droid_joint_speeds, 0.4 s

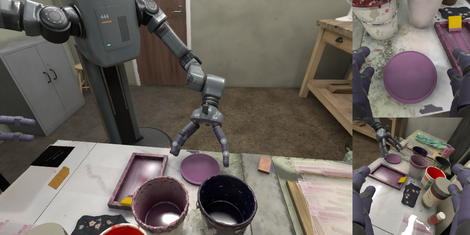R joints 36 119 -76 102 17 61 129, 509 -535 281, 64 69 -34, 77 -57 30, 151, tips 22 -87 176, 22 87 176, -22 87 176, -22 -87 176. L joints 36 20 -50 93 58 -50 68, 719 -121 66, 34 -73 -59, -91 -42 0, 151, tips 22 88 176, 22 -88 176, -22 -88 176, -22 88 176. Torso joints 538. Camera 1001 -472 527, -61 56 -56, 71 70 -7

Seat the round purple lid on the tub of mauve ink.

[0.00, 0.00, 0.00, 0.00, 0.00, 0.00, 0.00, 0.00, 0.000, 0.000, 0.000, 0.000, 0.000, 0.000, 0.000, 0.000, 0.000, 0.000, 0.000, 0.000, 0.00, -0.04, -0.07, -0.15, 0.03, 0.13, -0.08, 0.00, 0.000, -0.005, 0.000, 0.000, 0.005, 0.000, 0.000, 0.005, 0.000, 0.000, -0.005, 0.000, -0.001]
